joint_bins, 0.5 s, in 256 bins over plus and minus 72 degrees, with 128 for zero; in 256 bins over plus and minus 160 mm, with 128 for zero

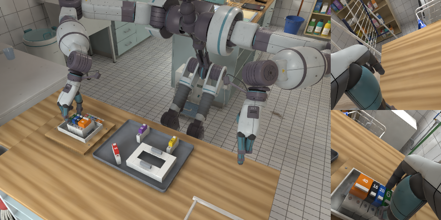R joints 135 56 -114 113 56 -56 68, 761 -229 85, 1 0 -100, 100 5 1, 23, tips 20 28 153, 22 87 154, 8 55 78. L joints -25 95 65 118 66 -75 57, 653 502 217, -1 0 -100, -93 -37 1, 61, tips 21 -3 153, 21 -113 155, 9 -54 93. Torso joints 380. Camera 1287 603 848, -66 -42 -63, -54 84 1

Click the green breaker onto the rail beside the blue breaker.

129 129 129 129 130 127 127 20 127 116 131 126 142 131 128 128 128 128 128 128 128 128 128 128 129 128 128 128 128 128 128 128 128 128 128
